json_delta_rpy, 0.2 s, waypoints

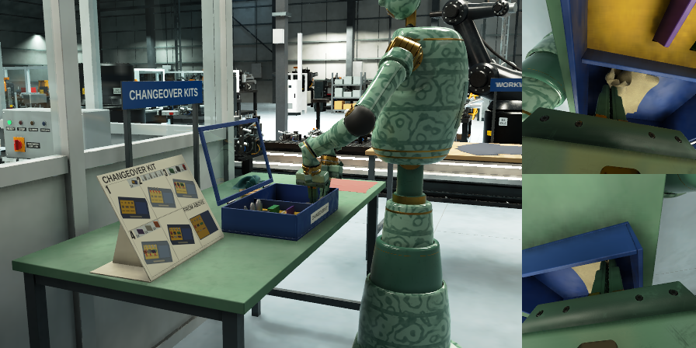R 314 105 60, 8 25 -97, -99 14 -5, 3. L 328 221 60, 0 -26 -97, 99 -15 4, 2. Base. Camera -92 2100 504, 31 -93 -17, -95 -31 -1

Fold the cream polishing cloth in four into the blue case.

{"right": {"position": {"x": -4.7, "y": 0.4, "z": -18.4}, "rotation": {"roll": 0.5, "pitch": 1.8, "yaw": 0.0}, "grip": 0.01}, "left": {"position": {"x": -6.0, "y": 1.0, "z": -18.4}, "rotation": {"roll": 0.5, "pitch": 1.8, "yaw": 0.0}}, "base": {"forward": -0.1, "left": -0.4, "turn_left": -0.1}}
